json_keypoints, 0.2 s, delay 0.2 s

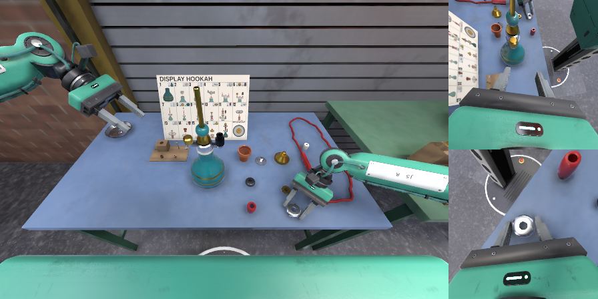R 325 -243 18, -41 41 -82, 71 70 0, 51. L 477 260 282, -19 -68 -71, -96 26 0, 56. Base. Head 0 48. Camera 133 0 543, 67 0 -75, 0 -100 0
{"right": {"points": [373.8, -292.4, 115.7, 299.9, -268.2, 17.7, 350.1, -218.4, 17.7]}, "left": {"points": [499.5, 341.9, 366.6, 440.6, 270.1, 281.6, 513.7, 250.2, 281.6]}, "base": [0.0, 0.0, 0.000], "head": [0.000, 0.838]}

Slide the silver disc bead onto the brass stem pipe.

{"right": {"points": [382.0, -276.2, 172.9, 311.6, -248.5, 74.9, 354.8, -205.6, 74.9]}, "left": {"points": [499.3, 342.0, 366.6, 440.5, 270.2, 281.7, 513.6, 250.2, 281.7]}}
